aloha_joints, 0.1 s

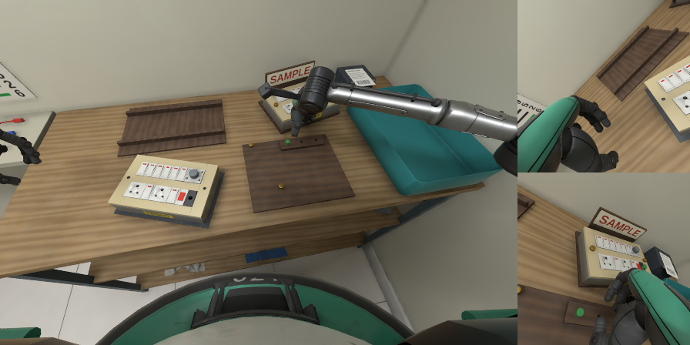R joints 76 42 -88 102 41 -73 79, 550 -125 99, -2 2 -100, 98 -18 -3, 14, tips 17 26 107, 17 67 107, 6 44 74, -9 40 66, -21 39 60. L joints 77 117 -84 120 93 -42 -1, 361 483 185, -1 0 -100, -100 7 1, 36, tips 15 -21 125, 24 -73 125, 7 -72 125, -10 -41 66, -22 -39 60. Torso joints 336. Base. Head -2 53. Camera 109 -2 531, 55 -2 -84, -3 -100 0
[1.338, 2.044, -1.462, 2.098, 1.627, -0.741, -0.021, 0.38, 0.015, -0.021, 0.125, 0.024, -0.073, 0.125, 0.007, -0.072, 0.125, -0.010, -0.041, 0.066, -0.022, -0.039, 0.060, 1.325, 0.735, -1.533, 1.781, 0.712, -1.272, 1.371, 0.15, 0.017, 0.026, 0.107, 0.017, 0.067, 0.107, 0.006, 0.044, 0.074, -0.009, 0.040, 0.066, -0.021, 0.039, 0.060, 0.336, 0.000, 0.000, 0.000, -0.033, 0.933]

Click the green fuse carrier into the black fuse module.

[1.345, 2.068, -1.463, 2.041, 1.673, -0.733, -0.066, 0.38, 0.015, -0.021, 0.125, 0.024, -0.073, 0.126, 0.006, -0.073, 0.126, -0.010, -0.041, 0.066, -0.021, -0.039, 0.060, 1.289, 0.678, -1.543, 1.713, 0.667, -1.241, 1.400, 0.15, 0.017, 0.026, 0.107, 0.017, 0.067, 0.107, 0.006, 0.043, 0.074, -0.009, 0.040, 0.066, -0.021, 0.039, 0.059, 0.336, 0.000, 0.000, 0.000, -0.032, 0.933]
